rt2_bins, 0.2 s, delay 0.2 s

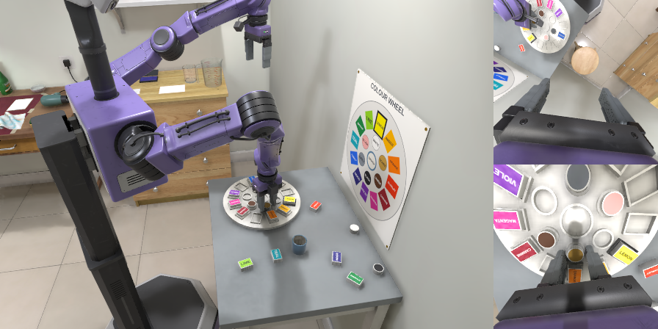R 442 -239 40, 1 0 -100, 100 -5 1, 40. L 587 22 468, 0 0 -100, 0 100 0, 94. Base. Camera -88 -954 864, 43 69 -59, 84 -55 -3

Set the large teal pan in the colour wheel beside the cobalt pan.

0 113 100 130 128 128 115 139 128 128 128 128 128 128 0 128 128 128
